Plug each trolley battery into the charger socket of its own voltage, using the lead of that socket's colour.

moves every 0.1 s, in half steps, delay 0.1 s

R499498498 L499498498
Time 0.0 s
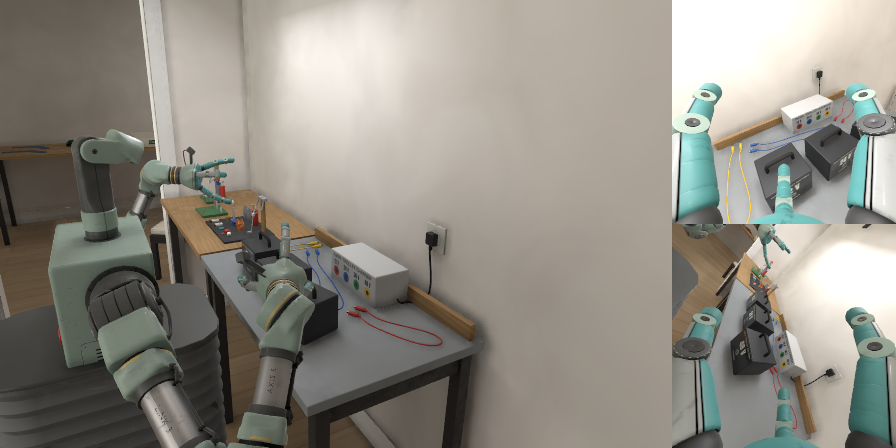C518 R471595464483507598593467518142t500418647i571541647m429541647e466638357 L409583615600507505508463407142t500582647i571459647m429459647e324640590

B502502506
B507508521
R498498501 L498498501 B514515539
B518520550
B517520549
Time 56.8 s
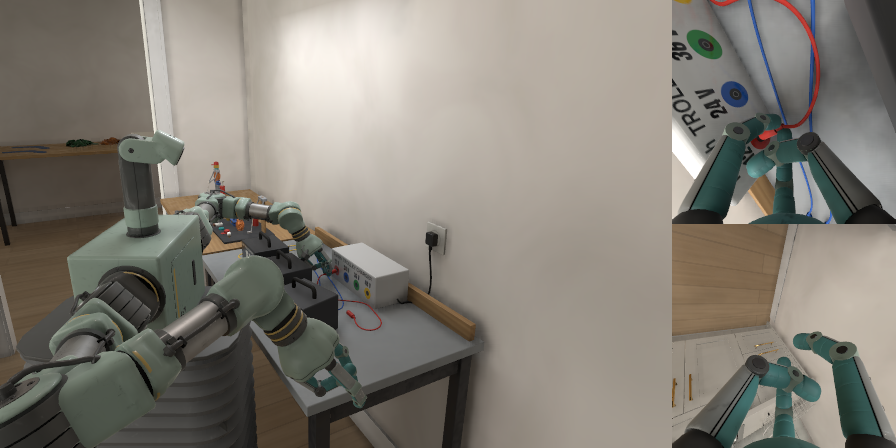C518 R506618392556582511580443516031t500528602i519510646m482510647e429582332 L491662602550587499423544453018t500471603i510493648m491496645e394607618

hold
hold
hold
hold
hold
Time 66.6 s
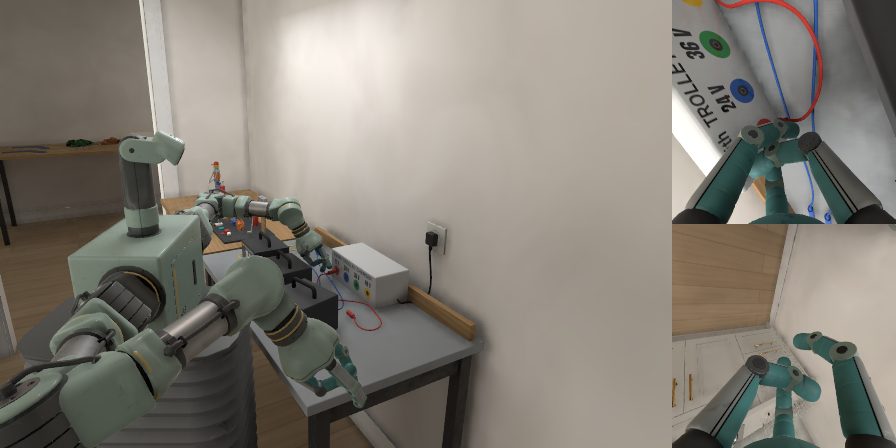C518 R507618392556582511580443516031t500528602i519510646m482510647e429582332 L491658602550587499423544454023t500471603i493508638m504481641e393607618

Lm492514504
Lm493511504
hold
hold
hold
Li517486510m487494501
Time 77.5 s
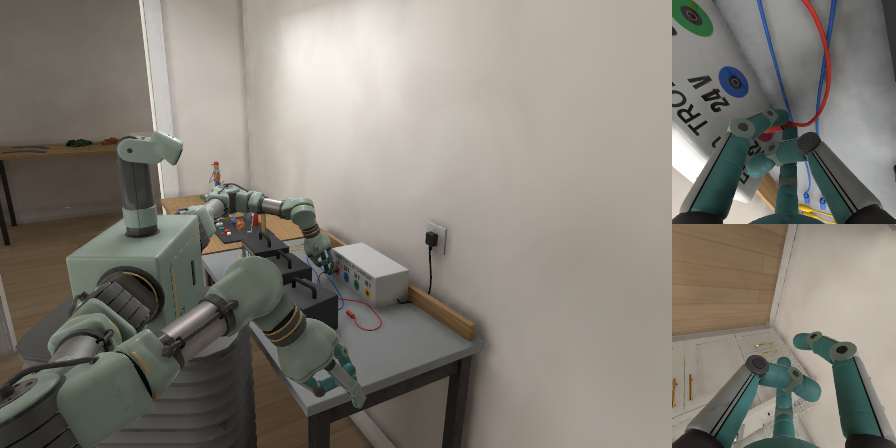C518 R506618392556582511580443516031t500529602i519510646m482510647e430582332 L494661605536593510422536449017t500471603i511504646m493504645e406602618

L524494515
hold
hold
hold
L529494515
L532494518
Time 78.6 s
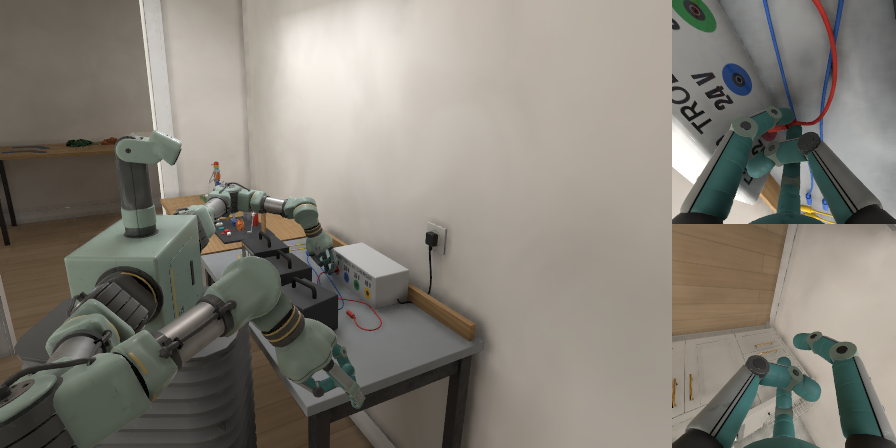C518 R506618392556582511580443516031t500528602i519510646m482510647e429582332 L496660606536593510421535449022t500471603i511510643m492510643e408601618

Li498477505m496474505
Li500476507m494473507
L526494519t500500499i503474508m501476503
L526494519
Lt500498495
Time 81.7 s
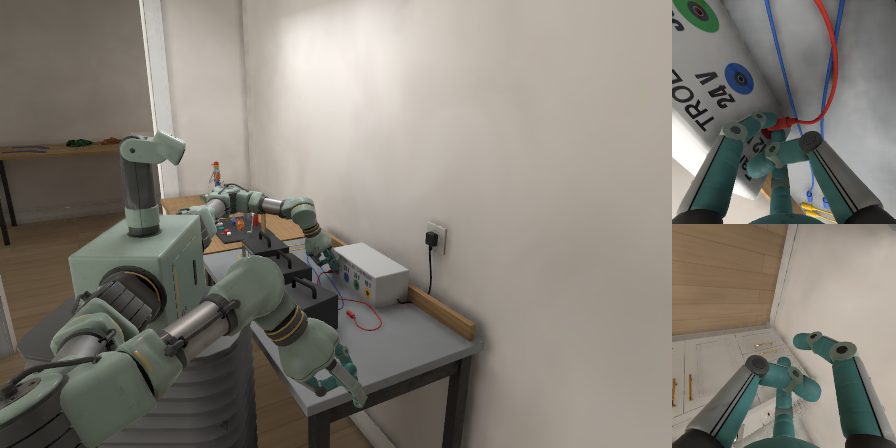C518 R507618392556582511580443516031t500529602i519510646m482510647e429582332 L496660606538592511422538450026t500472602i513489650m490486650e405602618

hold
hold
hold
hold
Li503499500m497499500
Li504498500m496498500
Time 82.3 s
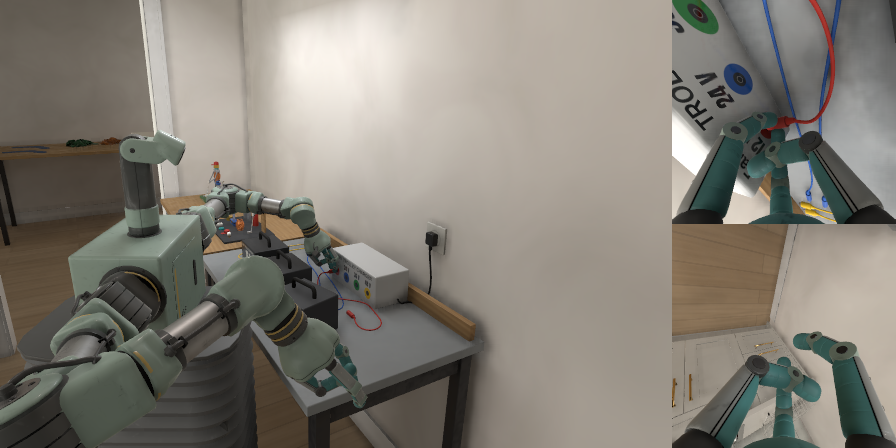C518 R507618392556582511580443516031t500529602i519510646m482510647e429582332 L495659606538592511422539450025t500472602i513490649m491486650e405602618

Li505497500m495497500
hold
Li501500500m499501500
Li500502499m498504499
Li500502498m497505498
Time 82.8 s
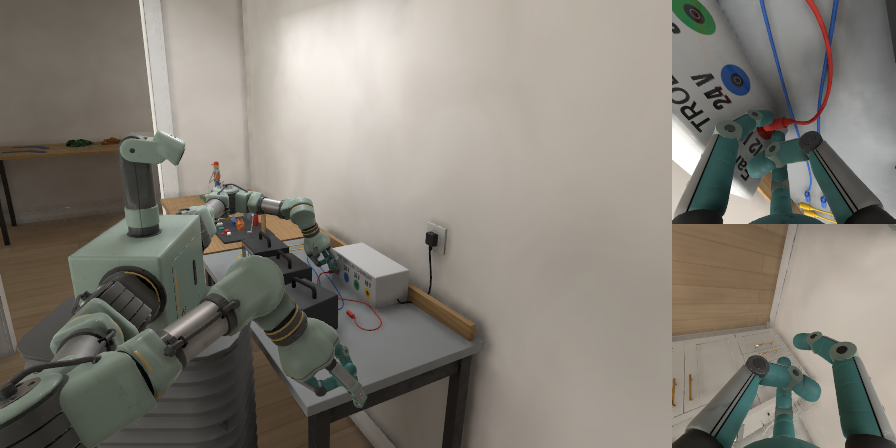C518 R507618392556582511580443516031t500528602i519510646m482510647e429582332 L495660606538592511422538450031t500472602i518487649m486484650e405602618

Lm497504498
Li501501498m497502498
hold
hold
Lm499500500
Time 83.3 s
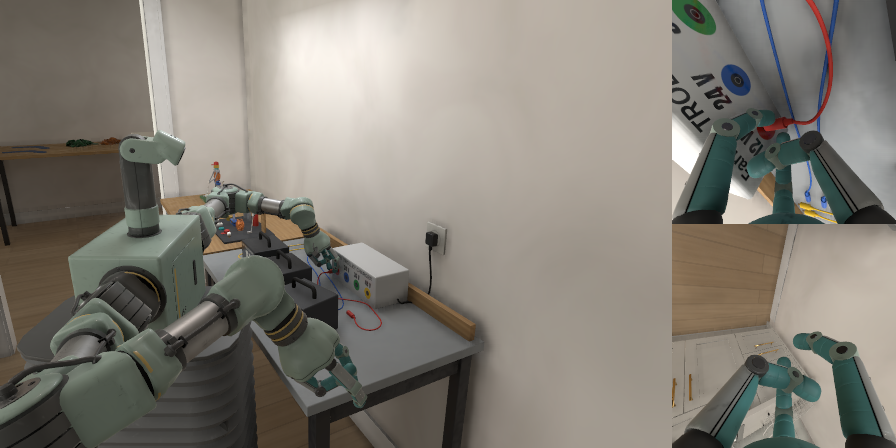C518 R507618392556582511580443516031t500528602i519510646m482510647e429582332 L495660605538592511422538450030t500472602i518490647m483489647e405602618

Lm499500500
hold
L499498498
L499502498
L501506496
L501506496
hold
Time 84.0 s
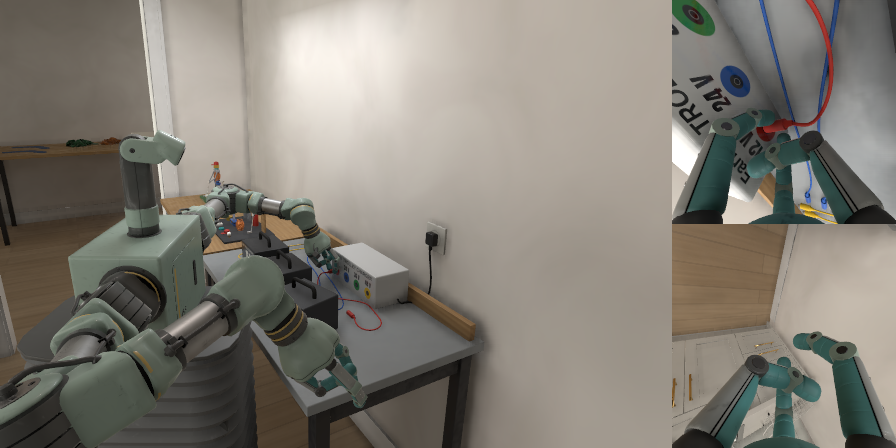C518 R507618392556582511580443516031t500528602i519510646m482510647e429582332 L495661605538592511422538450030t500472602i518490647m482489647e405602618

L499500498
hold
hold
Li494503500m506504500
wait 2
Li497502500
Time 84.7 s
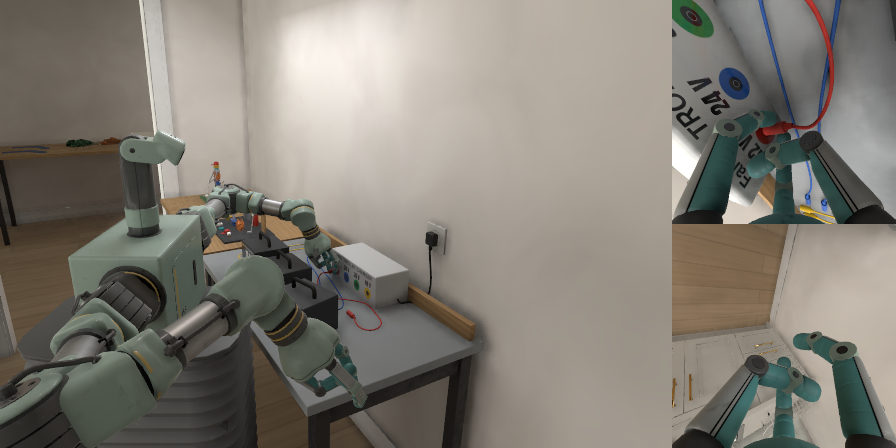C518 R507618392556582511580443516031t500529602i519510646m482510647e429582332 L495661605538592511422538450025t500472602i515492647m485492647e405602618

Li496502499m505502498
Li495503498m506503497
Li493504498m508504497
Li492504497m509504496
Li491504496m510504495
Li490503495m511504494
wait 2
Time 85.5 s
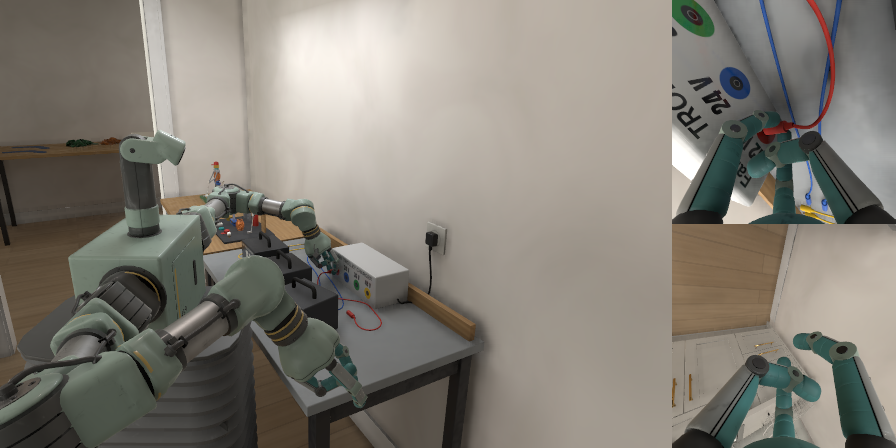C518 R507618392556582511580443516031t500528602i519510646m482510647e429582332 L495661605538592511422538450022t500472602i513494647m487494647e405602618

L494496496
L492496496
hold
L492496496
hold
L494496496
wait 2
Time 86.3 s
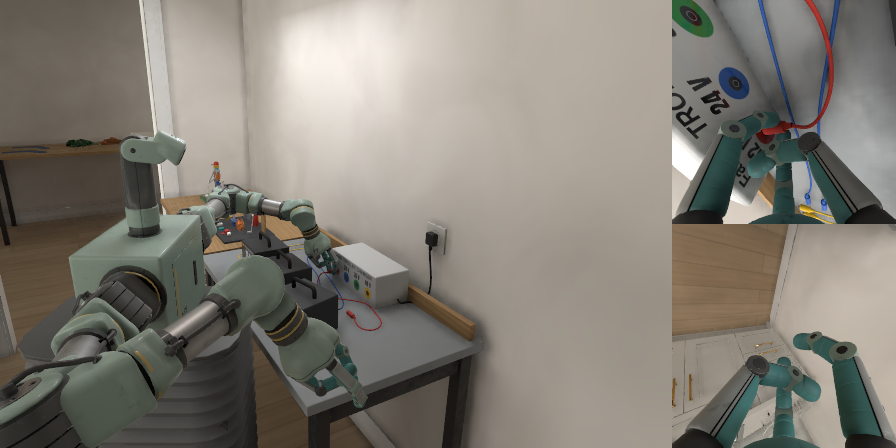C518 R507618393556582511580443516031t500529602i519510646m482510647e429582332 L495661605538592511422538450022t500472602i513493647m488493647e405602618

Li502499500m498499500
Li506497500m492495500
Li508495500m488493499
hold
Li502499500m498499500
Li499501500m503502501
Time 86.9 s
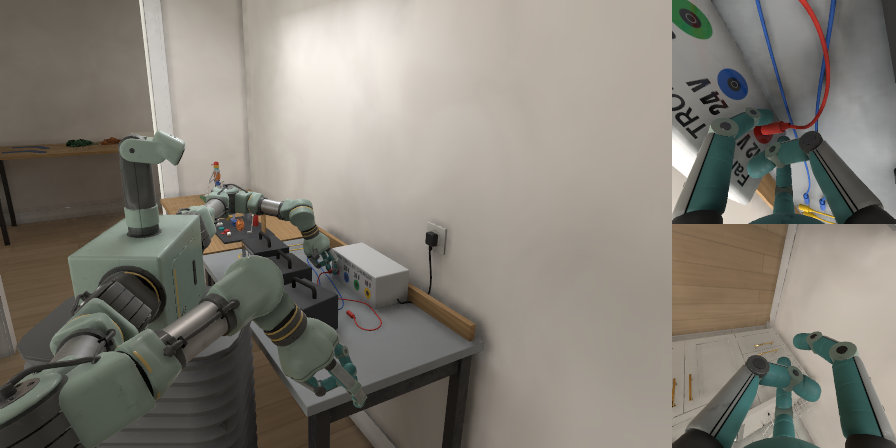C518 R506618392556582511580443516031t500528602i519510646m482510647e429582332 L494661605538592511422538450036t500472602i520488647m477487646e405602618

Li498502499
Lm503502500
hold
hold
hold
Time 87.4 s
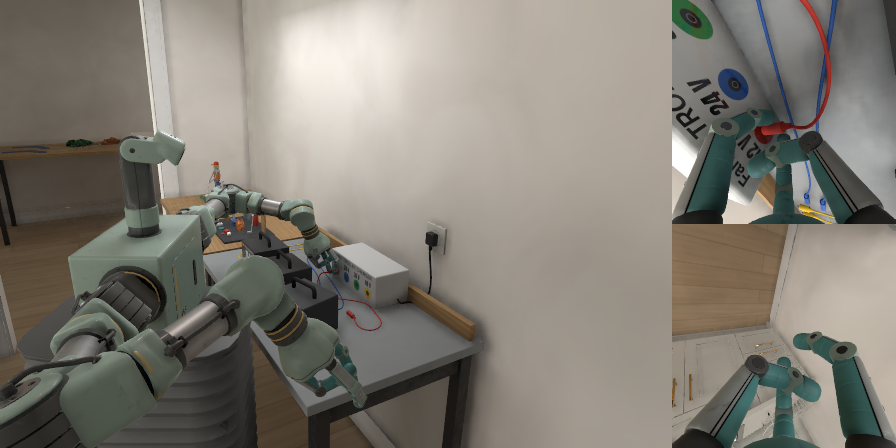C518 R507618392556582511580443516031t500529602i519510646m482510647e429582332 L494661605538592511422538450031t500472602i518490647m481489647e405602618

L498478494
L498460488500498500500
L501452474502486499500
L505458460503472501500
L512472445505460502500
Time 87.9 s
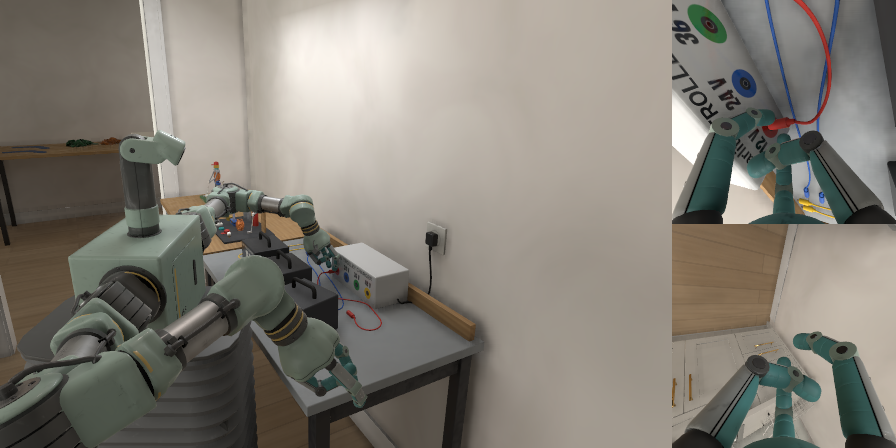C518 R506618393556582511580443516031t500529602i519510646m482510647e429582332 L495656603537592512424538447031t500472602i518490647m481489647e405602618

L519484434505452502500
L523492426505448502500
L524496424507446502500
L524498424507446502500
L524500424507446502500e629466457
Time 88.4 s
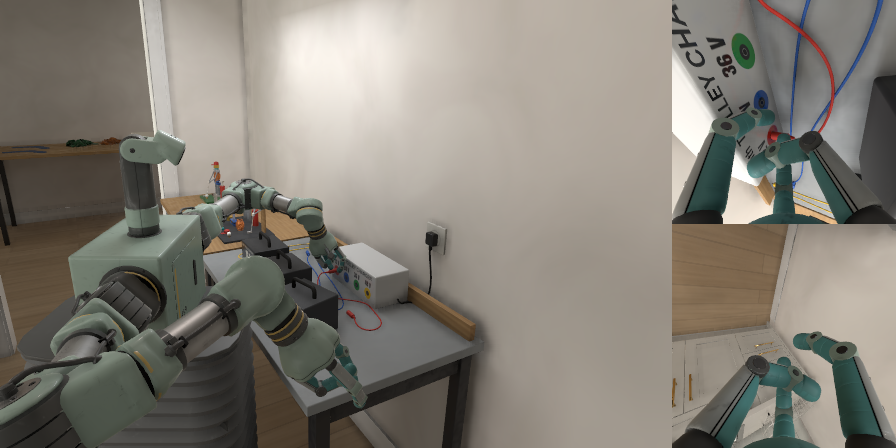C518 R507618392556582511580443516031t500528602i519510646m482510647e429582332 L498654590529592526443539427031t500472602i518490647m481489647e421597616

L524500424505446502500e628468449
L524500424505446502500e626468441
L526498423505446502500
L526500423507446502500
L524500424507446502500
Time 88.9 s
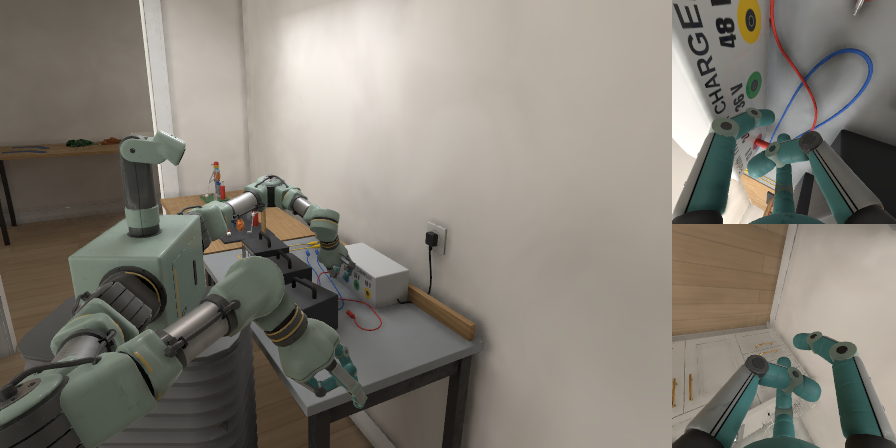C518 R507618392556582511580443516031t500528602i519510646m482510647e429582332 L503654576516591538471541414031t500472602i518490647m481489647e445591607

L525500426507446502500
L525500426505446502500
L525500426505446502500
L527500425505446502500
L525500426505448502500
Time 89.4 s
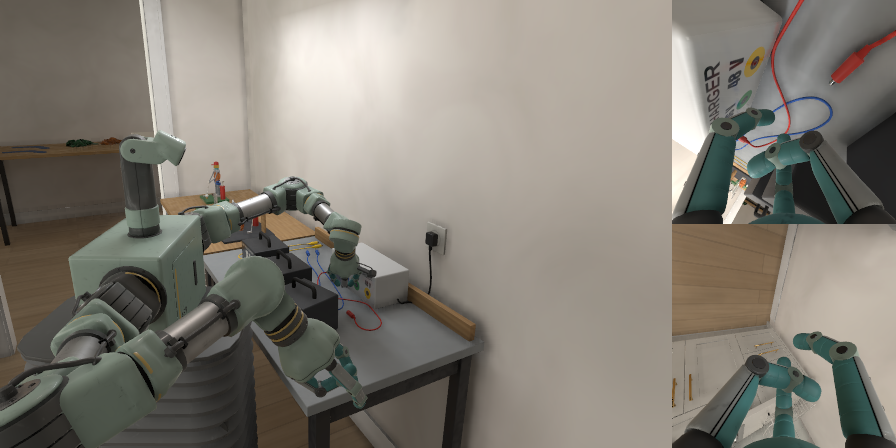C518 R507618392556582511580443516031t500529602i519510646m482510647e429582332 L508655562499589545503545411031t500472602i518490647m481489647e465588592

L525500426507448502500e574498408
L525500427507448502500
L524504430507448502500
L521510438505450502500
L515522452503464501500
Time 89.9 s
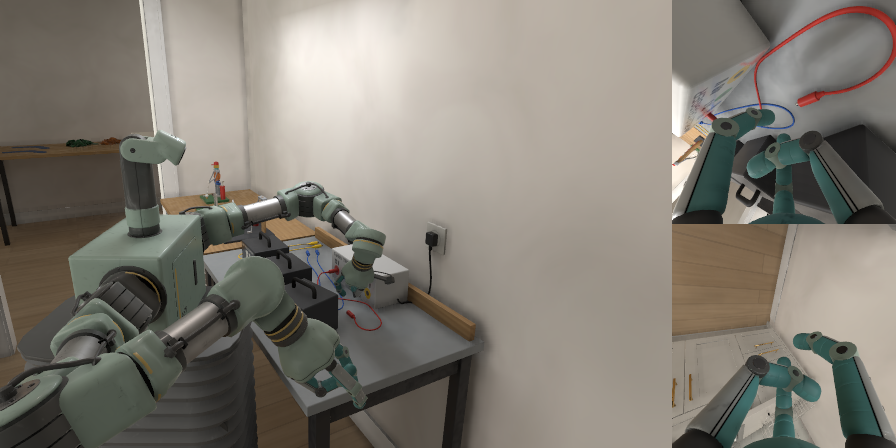C518 R507618392556582511580443516031t500529602i519510646m482510647e429582332 L513655548481587546532549419031t500472602i518490647m481489647e478588576

L510532469502478499500
L505528483
hold
L499506498
hold
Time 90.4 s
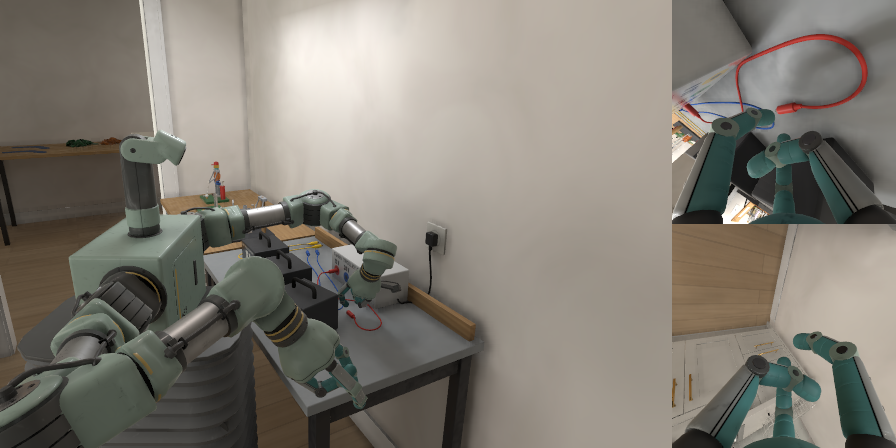C518 R507618392556582511580443516031t500528602i519510646m482510647e429582332 L514660542475586544542550425031t500472602i518490647m481489647e483593568

hold
hold
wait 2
L497498503
L498498505
hold
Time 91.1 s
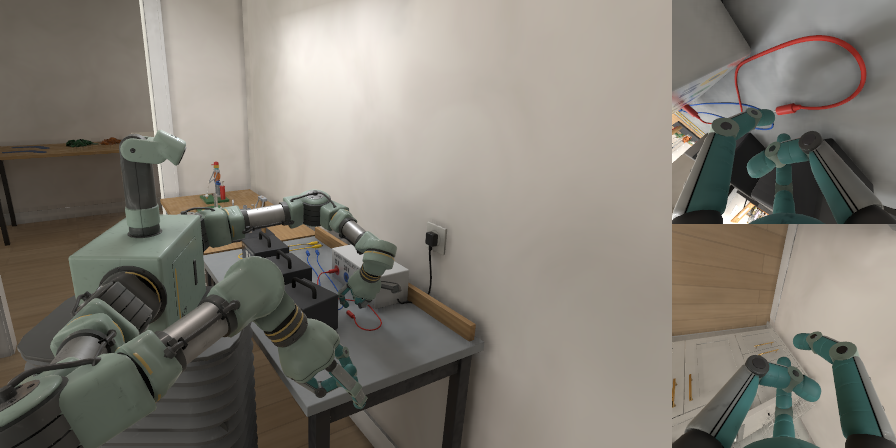C518 R507618392556582511580443516031t500528602i519510646m482510647e429582332 L515660542476587544543550425031t500472602i518490647m481489647e483593568

hold
hold
hold
L496512501
L494524502
L494536502
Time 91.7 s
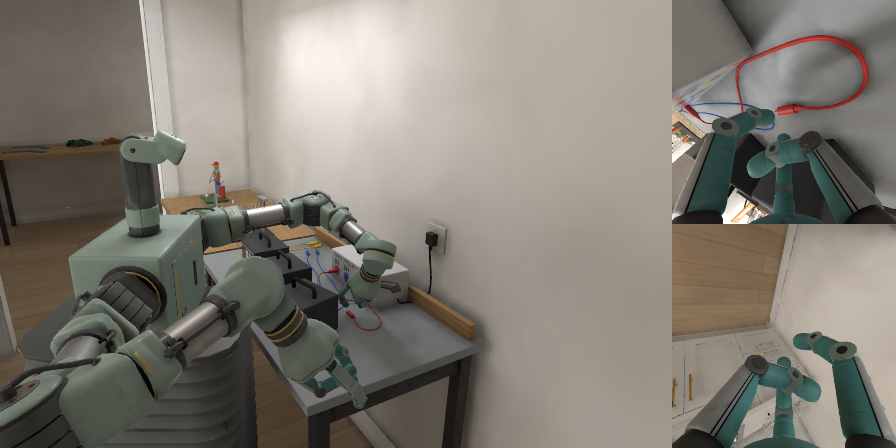C518 R507618392556582511580443516031t500529602i519510646m482510647e429582332 L515661543476587544543550425031t500472602i518490647m481489647e483593568

L495538504
L497536503
L497532503
L496522501
hold
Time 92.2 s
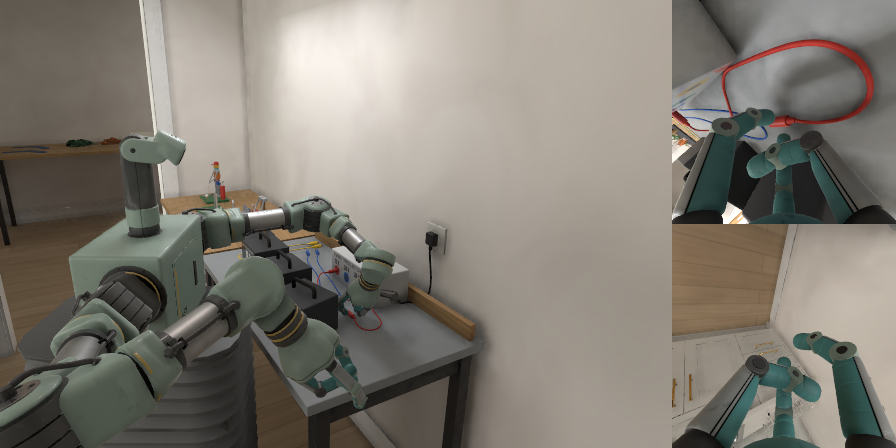C518 R507618392556582511580443516031t500529602i519510646m482510647e429582332 L514668543475586544543550425031t500472602i518490647m481489647e483598569

hold
hold
hold
Li491505500m509505500
Li477513486m522513487
Li477513485m523513485
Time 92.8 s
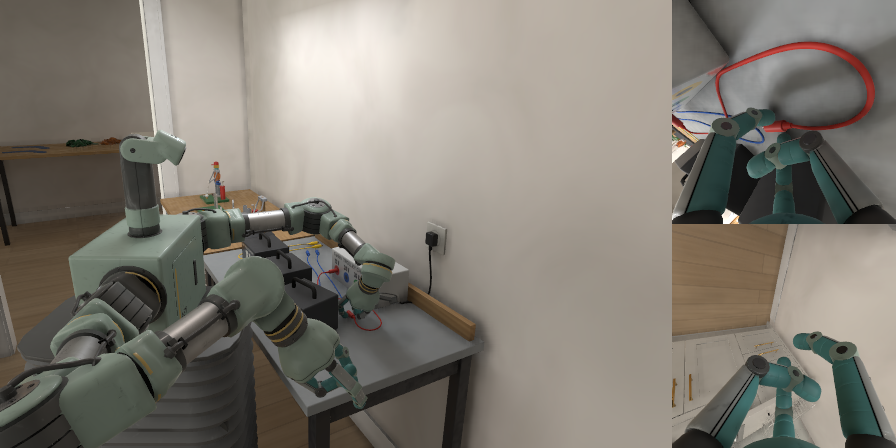C518 R507618392556582511580443516031t500529602i519510646m482510647e429582332 L514669543476587544542550425029t500472602i517491647m483490647e483599568

Li477512484m522513484
Li476507483m524508483
Li474502483m526504483
Lm526502483
hold
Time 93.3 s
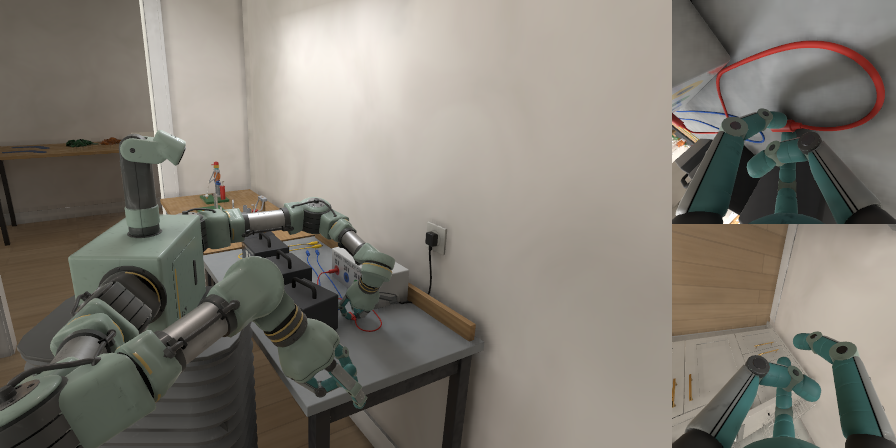C518 R507618392556582511580443516031t500528602i519510646m482510647e429582332 L514669543476586544543550425018t500472602i511501642m488500642e483599568

hold
L497484503
L496466506500502500500
L494446513500510500500
L488432521500518500500
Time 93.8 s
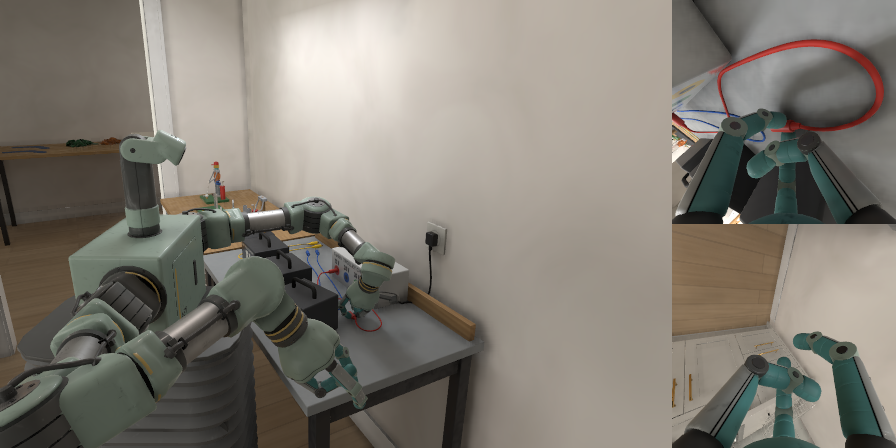C518 R507618392556582511580443516031t500529602i519510646m482510647e429582332 L514668543476586544542550425018t500472602i511501642m488499642e483598569

L482424534500530500500
L475418545500540500500e463438547
L470414553500546500500
L467414558500548500500
L466418561501550502500
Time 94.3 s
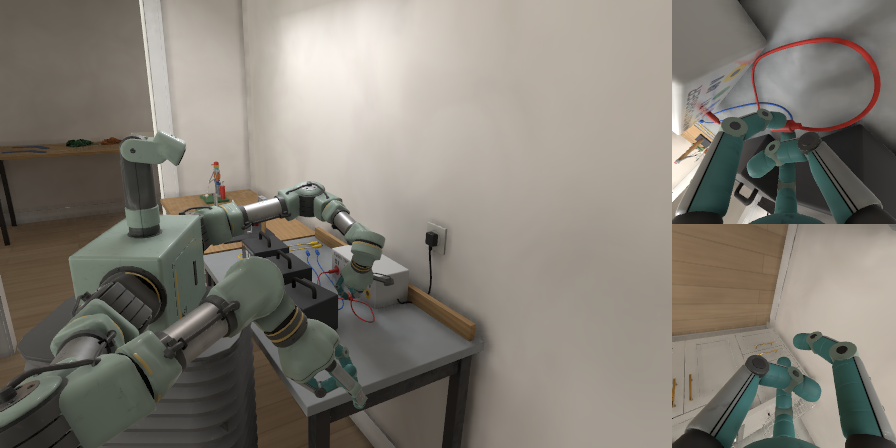C518 R507618392556582511580443516031t500529602i519510646m482510647e429582332 L511654549485587548527550418018t500472602i511501642m488499642e478587576

L465424563501550502500
L462432566501552502500
L459438571500552500500
L457448577500552500500
L456458579500550500500
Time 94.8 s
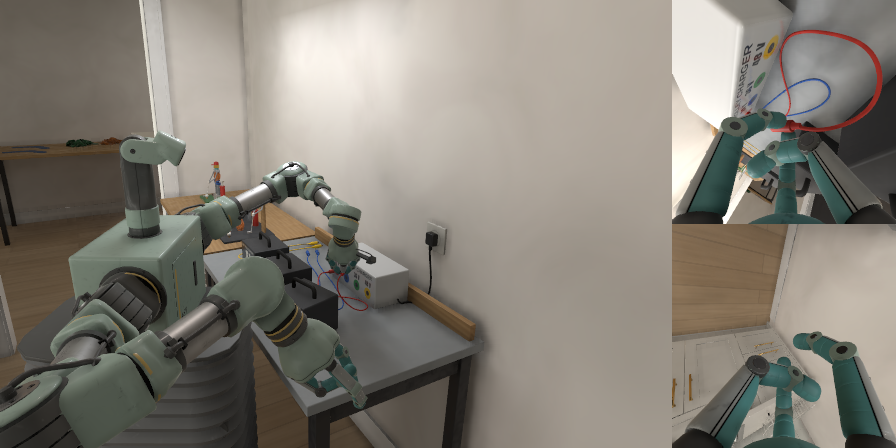C518 R507618392556582511580443516031t500528602i519510646m482510647e429582332 L506641560500586550501550414018t500472602i511501642m489499642e464575588

L451468585500550500500
L451476589501550502500
L448482593501550502500
L448486594501550502500
L448490593500550500500
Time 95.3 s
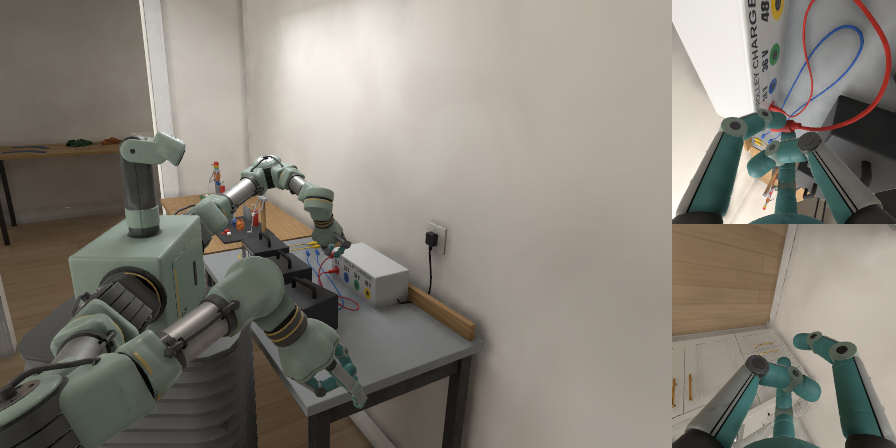C518 R507618392556582511580443516031t500528602i519510646m482510647e429582332 L497633578518587547469550419018t500472602i511501642m489499642e442574604

L450492587500548500500
L458494572500540500500
L469496556500530500500
L482496532502520499500
L489498517
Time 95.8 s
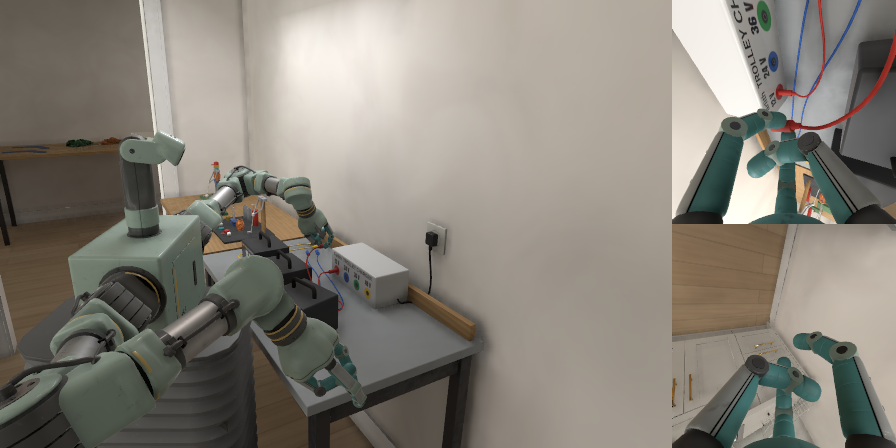C518 R506618393556582511580443516031t500529602i519510646m482510647e429582332 L489632594531587539447550431018t500472602i511501642m489499642e418587616

hold
hold
hold
hold
hold
hold
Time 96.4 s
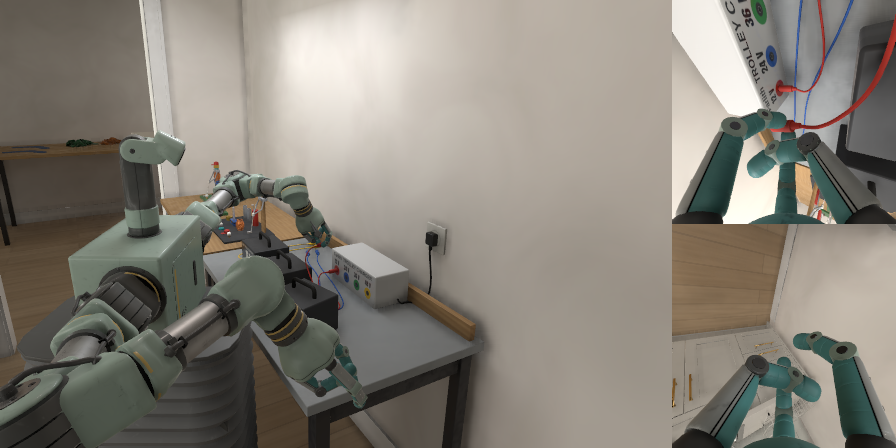C518 R507618392556582511580443516031t500529602i519510646m482510647e429582332 L488632596532586538444550434018t500472602i511501642m489499642e414590617

L499496498
hold
hold
L497496499
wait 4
L499498498
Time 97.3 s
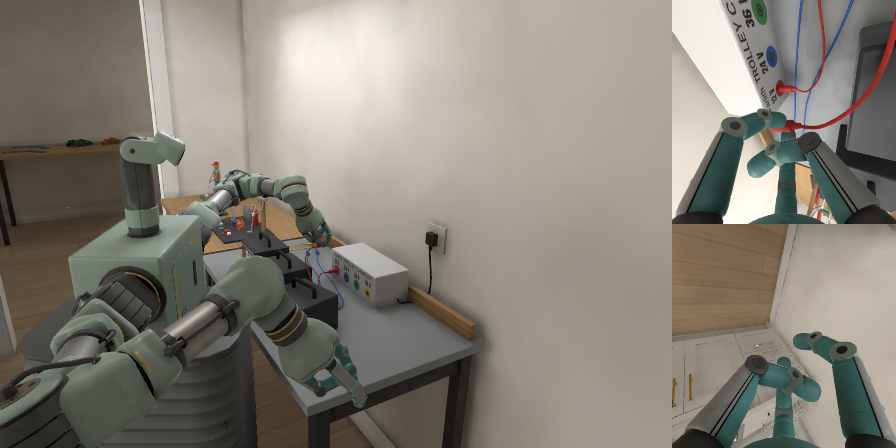C518 R507618392556582511580443516031t500529602i519510646m482510647e429582332 L488632595532586538444550434018t500472602i511501642m489499642e415590617

L501498497 B500500501
L502498495 B500500502
L506496494500502500500 B500501503
L507496491 B500501504
L511498490 B499501505
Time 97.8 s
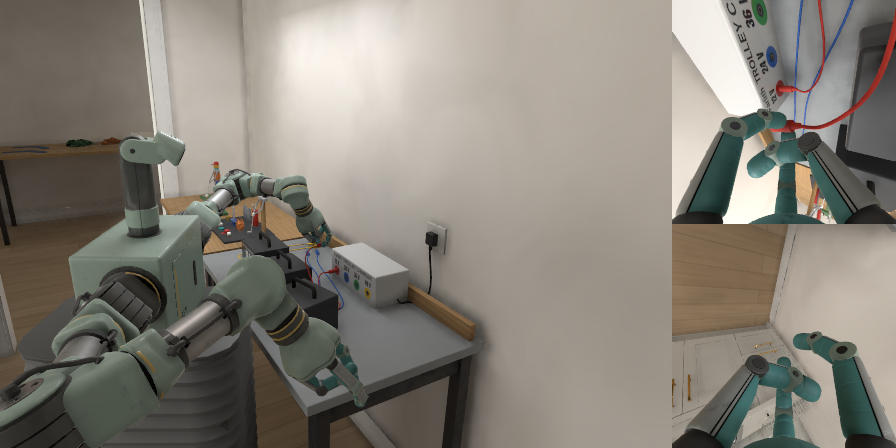C518 R507618393556582511580443517031t500529602i519510646m482510647e430582333 L488632595532586539444550434018t500472602i511501642m489499642e415589617

L512498487500504500500 B499501507
L516498484 B499502508
L519496481500506500500 B499502509
L522498479 B499502509
L526496476499506498500 B499501510
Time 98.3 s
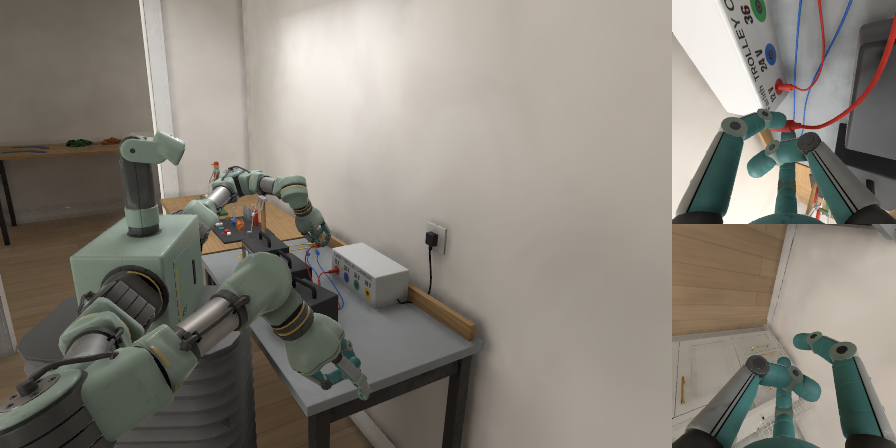C518 R509618397556582513580443519031t500529602i519510646m482510647e433582334 L487632596532586539444550434018t500472602i511501642m489499642e414587617

L529498473499506498500 B498502511
L530496470500508500500 B498502513
L532498470500508500500 B498503514
L536498468498508501500 B499502515
L539498465498508501500 B498503515
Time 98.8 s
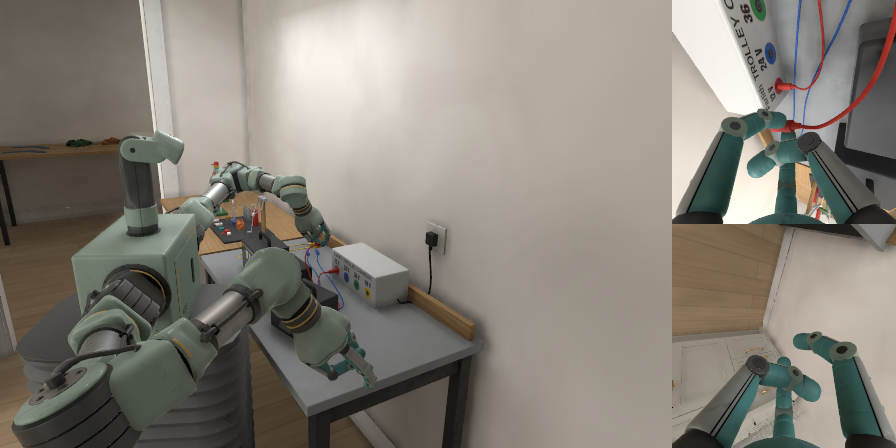C518 R511618404555582515579443522031t500528602i519510646m482510647e438582337 L487632596532586539444550434018t500472602i511501642m489499642e413582617

L542496462499510498500 B498503516
L541496460500510500500 B498503517
L542496458499510498500 B498503518
L546498456500510500500 B498503519
L550498455500510500500 B498504519
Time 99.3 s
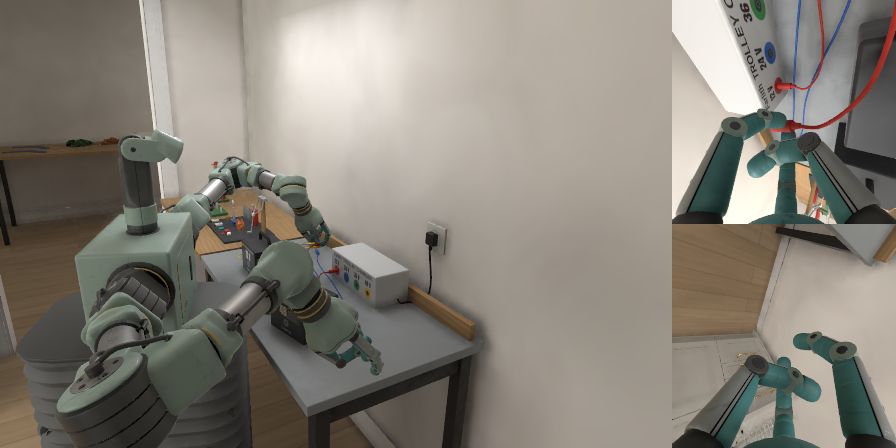C518 R514618413554582519577443527031t500529602i519510646m482510647e445582342 L487632596532587538444550434018t500472602i511501642m489499642e412578617

L551498452500512500500 B497504520
L553498452499512498500 B497504521
L552498450499512498500 B497503522
L556496449499514498500 B498504522
L559498445500514500500 B497504522
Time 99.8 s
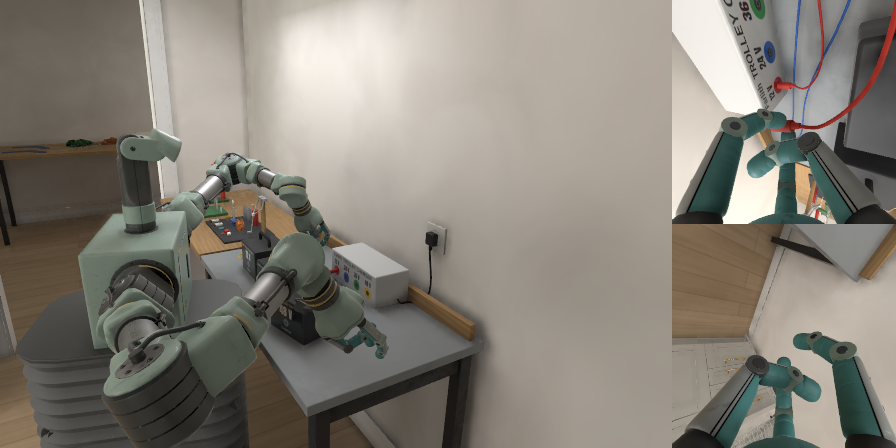C518 R517618424552582523575443533031t500529602i519510646m482510647e453582348 L487632597532587539445550434018t500472602i511501642m489499642e412574616

L559498445500514500500 B497504523
L559498445500512500500 B497504524
L560496443499514498500 B497505524
L562498442499514498500 B497505524
L562498442500514500500 B497504525
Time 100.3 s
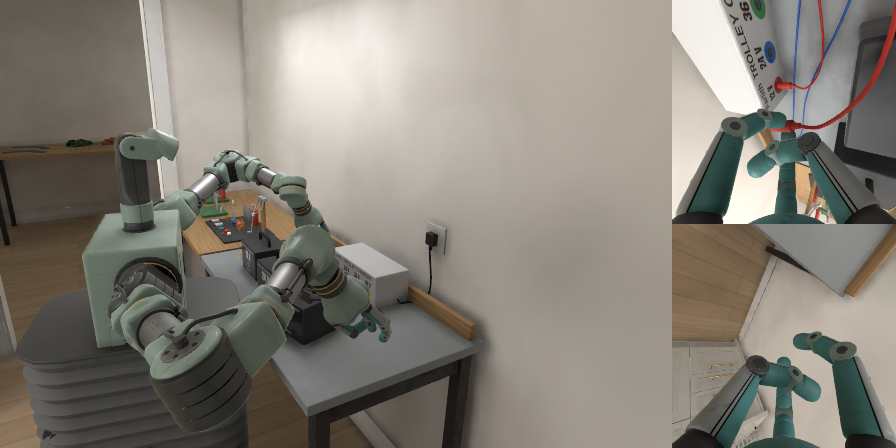C518 R519618437550582527572443539031t500528602i519510646m482510647e462582356 L487632597532586539444550434018t500472602i511501642m489499642e411572615

L564498441500514500500 B497504525
L565496439500514500500 B497504525
L565498437499514498500 B497505525
L565498439499516498500 B497505526
L565498439499516498500 B497505526
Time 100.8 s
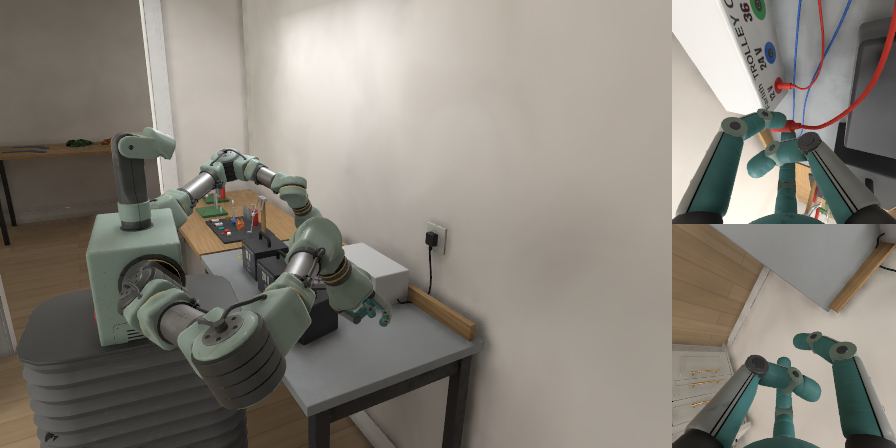C518 R520618451547582532568443546031t500528602i519510646m482510647e471582365 L487632596532586539444550434018t500472602i511501642m489499642e410570612

L565498439500516500500 B497504526
L567496438500514500500 B497504526
L567498436500514500500 B497505526
L567498436500514500500 B497505526
L565498439499516498500 B497505526
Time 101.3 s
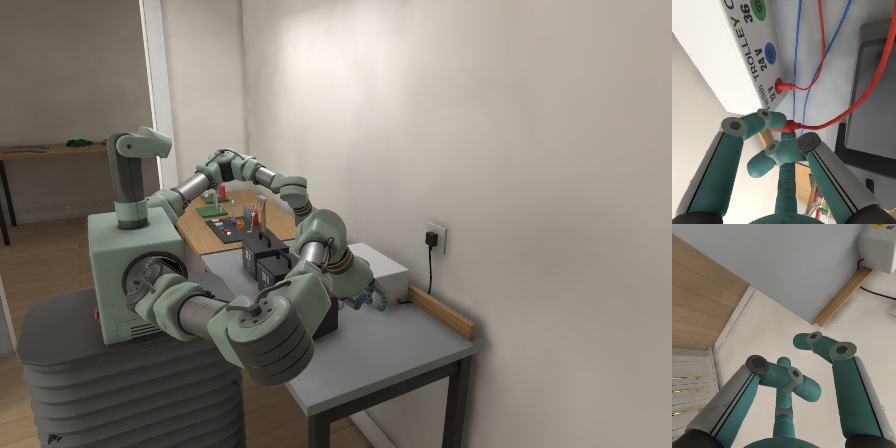C518 R520618465544582536563443552031t500529602i519510646m482510647e479582375 L487632596532587539444550434018t500472602i511501642m489499642e408570609

L566498441499516498500 B497504526
L565496439499516498500 B496504525
L564496440500514500500 B496504525
L563496438500514500500 B497505525
L562498442500514500500 B498505525
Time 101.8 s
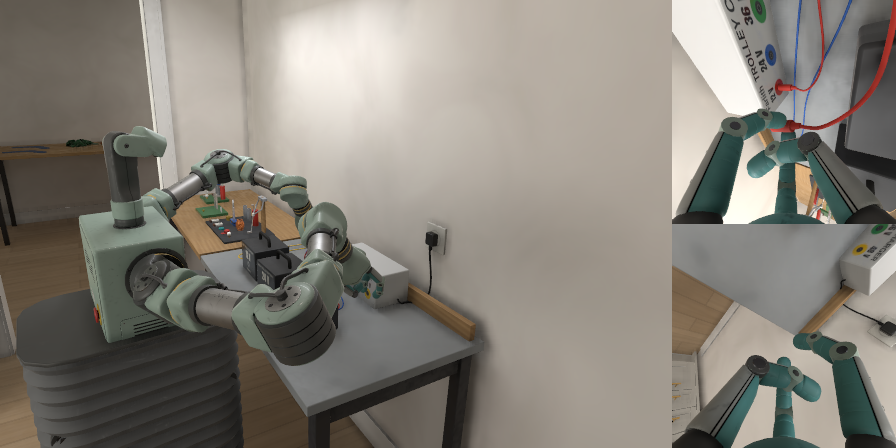C518 R518618480541582540558443558031t500529602i519510646m482510647e486582386 L487632596532587538444550434018t500472602i511501642m489499642e406570605

L561500445499514498500 B497504524
L561498445499514498500 B497504524
L558496442499514498500 B497504523
L559494443500514500500 B497504522
L555498447500512500500 B497504522
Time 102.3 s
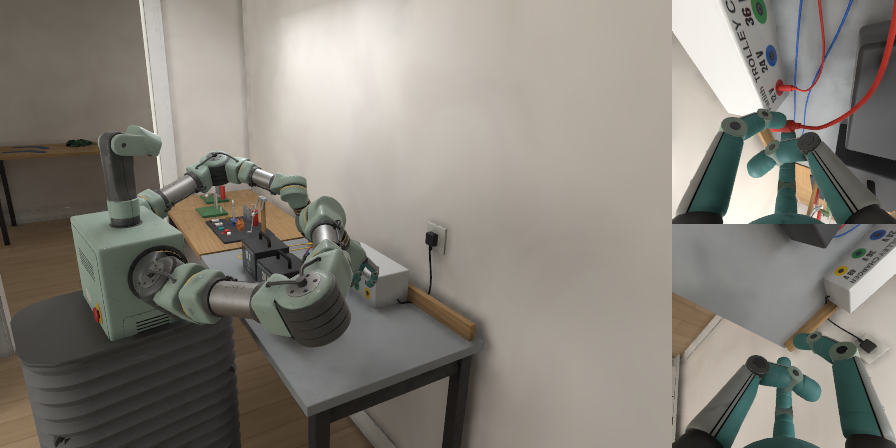C518 R515618493537582544553443563031t500528602i519510646m482510647e492582397 L488632596533587538444550434018t500472602i511501642m489499642e404571601

L554498449500512500500 B498504522
L552498450500512500500 B498504521
L551498452499512498500 B497504520
L550496450499512498500e547518464 B497504519
L547496452501510497500 B498503519
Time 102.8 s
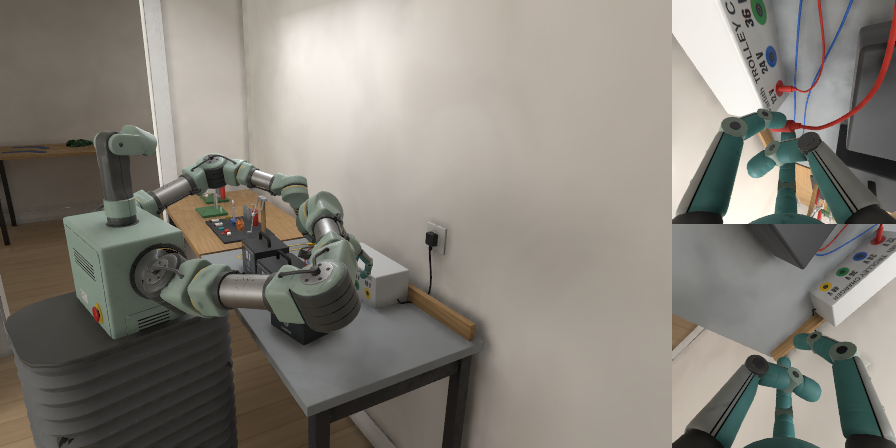C518 R512618504533582546548443567031t500529602i519510646m482510647e496582407 L488632596532587538444550434018t500472602i511501642m489499642e402572596

L545496454502510499500 B498503518
L545500459500510500500 B498503517
L541498460500510500500 B498503516
L538496463500510500500 B498503516
L536496464500508500500 B498503515
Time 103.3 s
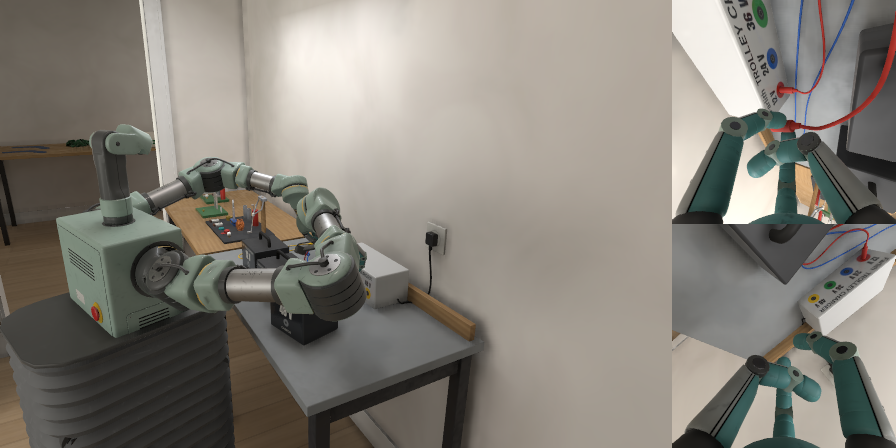C518 R509618513530582548543443570031t500529602i519510646m482510647e499582415 L489632595532587538443550434018t500472602i511501642m489499642e401574591

L534496465500508500500 B498502514
L531498468499506498500 B499502513
L530498470499506498500 B499502512
L527498474499506498500 B499502510
L524496477500506500500 B499502509
